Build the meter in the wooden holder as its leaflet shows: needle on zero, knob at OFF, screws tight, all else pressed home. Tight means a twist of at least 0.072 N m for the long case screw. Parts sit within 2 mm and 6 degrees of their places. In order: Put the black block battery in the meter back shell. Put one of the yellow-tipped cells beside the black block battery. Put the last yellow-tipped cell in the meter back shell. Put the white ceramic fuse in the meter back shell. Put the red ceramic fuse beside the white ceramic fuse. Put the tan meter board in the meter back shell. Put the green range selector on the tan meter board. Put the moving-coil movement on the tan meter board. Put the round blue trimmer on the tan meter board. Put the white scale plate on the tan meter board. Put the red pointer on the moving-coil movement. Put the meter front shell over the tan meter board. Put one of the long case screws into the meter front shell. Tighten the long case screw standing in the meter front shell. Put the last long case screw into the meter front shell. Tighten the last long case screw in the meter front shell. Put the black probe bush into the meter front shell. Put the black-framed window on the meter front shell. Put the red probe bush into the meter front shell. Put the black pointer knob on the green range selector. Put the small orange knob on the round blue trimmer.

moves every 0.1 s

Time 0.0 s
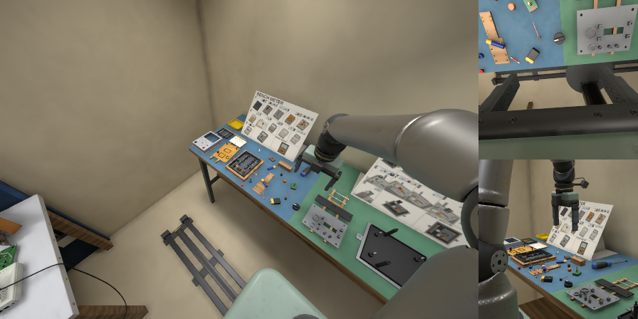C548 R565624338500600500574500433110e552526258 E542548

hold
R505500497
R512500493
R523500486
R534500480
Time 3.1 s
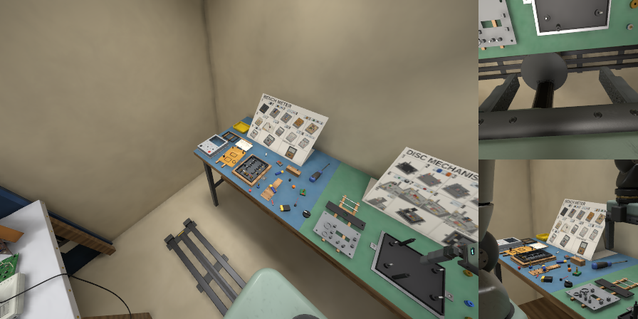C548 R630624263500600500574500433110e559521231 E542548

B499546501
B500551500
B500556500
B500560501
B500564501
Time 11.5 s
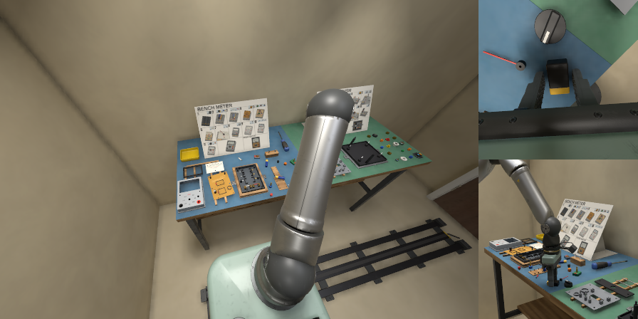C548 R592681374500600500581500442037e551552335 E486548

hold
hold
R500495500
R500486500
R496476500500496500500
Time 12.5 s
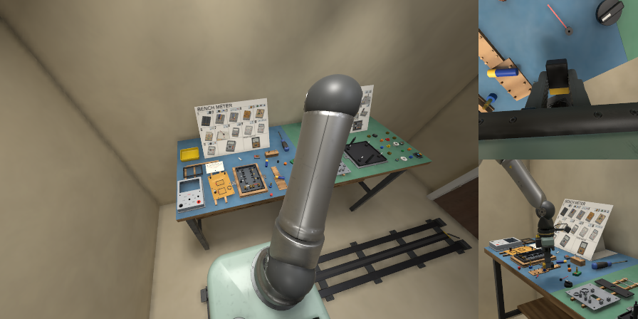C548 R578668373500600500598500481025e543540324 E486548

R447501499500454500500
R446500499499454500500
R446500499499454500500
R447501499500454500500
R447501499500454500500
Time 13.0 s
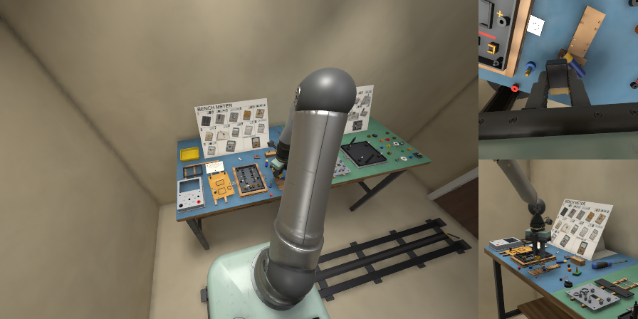C548 R545668373500600500570500572025e536537320 E486548

R447501499500454500500
R448501500500455501500
R450501499500457501500
R457504499500462500500
R467511499500471500500e488507510
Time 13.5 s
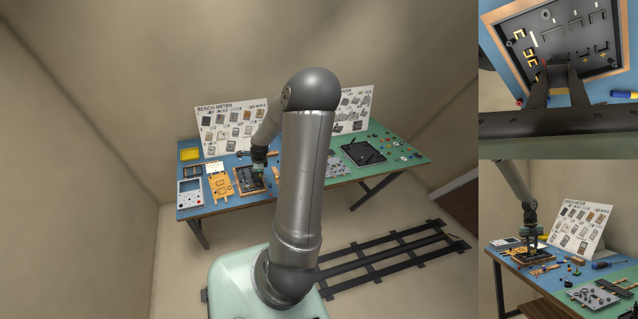C548 R520669372500600500500500600025e530537321 E486548

R479515500500482501500
R491515500
R499511500500499500500
hold
hold
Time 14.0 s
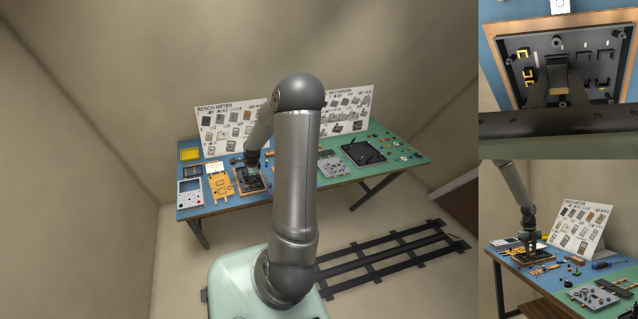C548 R512676372500600500477500597025e527541326 E486548

hold
R500500500
hold
R500501500
R500502501500499500500
R500504501
R501506500
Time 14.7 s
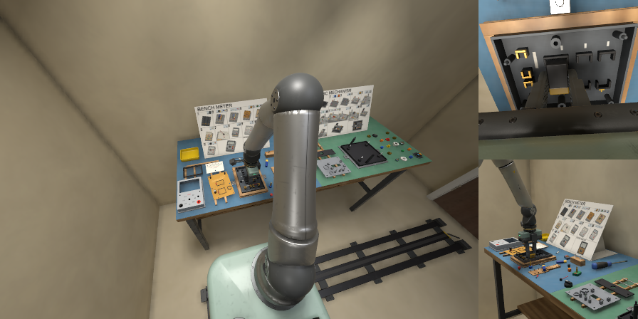C548 R512677372500600500476500597025e527541327 E486548

R500507500
R500508500
R500508500500500500500
hold
hold
R500503499
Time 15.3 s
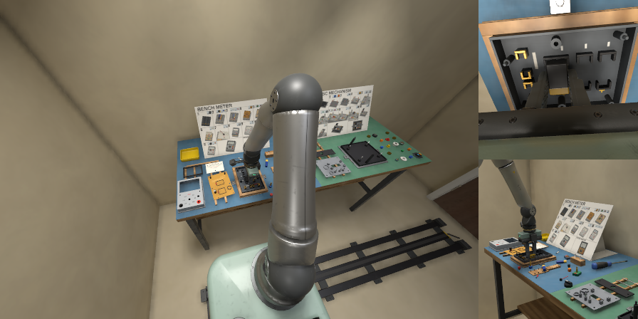C548 R512678373501600501476499597025e526542328 E486548

R501496500499500501500
R501492500
hold
R500502500
R500503499
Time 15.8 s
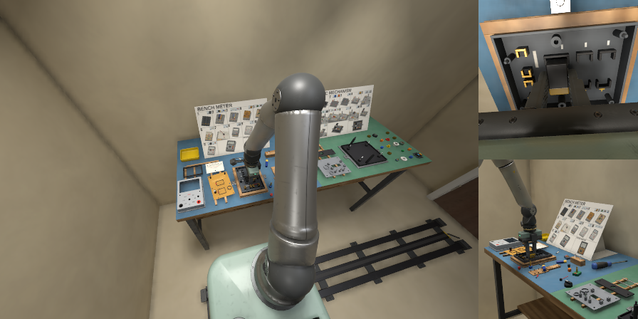C548 R512677372500600500476500597025e527541327 E486548

R500504500
R500504500
R500503500
R499503500
hold
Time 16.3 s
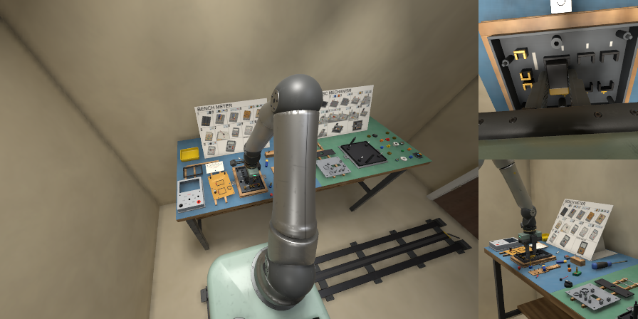C548 R512679372500600500476500597025e527542328 E486548

hold
R500499500500500501500
R500496499500499502500
R499497499
hold
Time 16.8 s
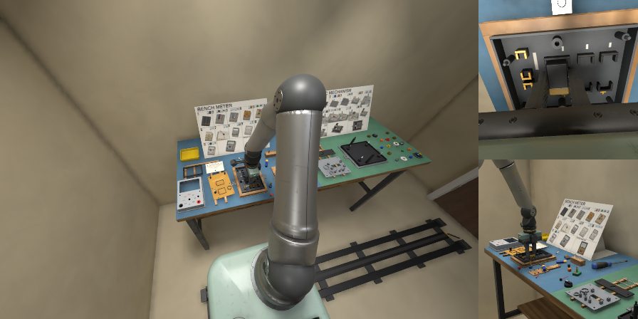C548 R512678372498600500475499597025e528542328 E486548

R499502500
R499503500
R500503500
R500502500
hold
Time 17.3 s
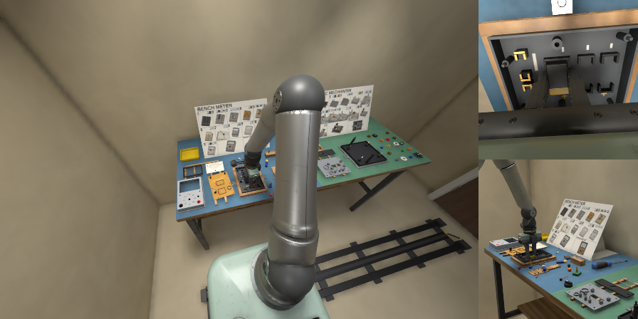C548 R512679372498600500475500597025e528543328 E486548

hold
R500501500500500500510
R500501500500500500507
R500500500
hold
